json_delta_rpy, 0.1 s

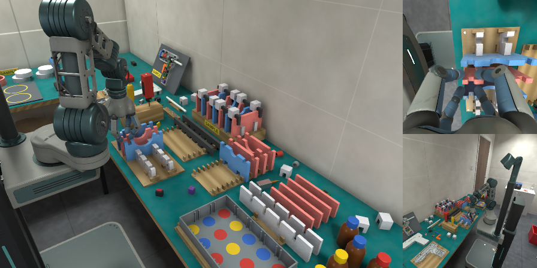R 292 33 101, -1 0 -100, 68 -73 0, 38, tips 0 -29 158, 28 0 157, 0 28 157, -29 0 157. Base. Camera -10 -923 699, 48 70 -53, 83 -56 1

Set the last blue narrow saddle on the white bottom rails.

{"arm": {"position": {"x": 8.1, "y": -7.0, "z": 8.3}, "rotation": {"roll": 0.0, "pitch": -0.1, "yaw": -3.4}, "thumb": {"thumb_x": 0.0, "thumb_y": 1.0, "thumb_z": -0.1}}}
